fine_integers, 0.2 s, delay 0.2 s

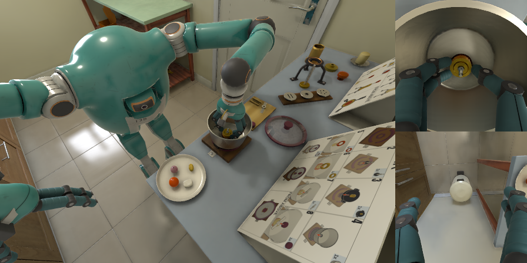R 426 -368 1053, 0 0 -100, 0 100 0, 126, tips 0 -75 146, 12 74 147, -12 74 147. L 461 131 925, 0 0 -100, -97 -25 0, 30, tips 0 25 146, 12 -23 147, -12 -22 147. Base. Camera 683 -198 1422, -47 40 -79, 69 72 -5
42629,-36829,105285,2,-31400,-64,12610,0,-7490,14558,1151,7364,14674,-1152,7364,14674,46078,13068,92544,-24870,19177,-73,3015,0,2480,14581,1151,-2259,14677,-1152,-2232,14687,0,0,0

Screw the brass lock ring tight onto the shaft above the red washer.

42637,-36834,105271,2,-31397,-64,12610,0,-7487,14560,1151,7360,14675,-1152,7360,14675,46105,13049,92518,-24862,19188,-78,215,0,-631,13156,1152,133,13694,-1152,245,13703,5,14,0
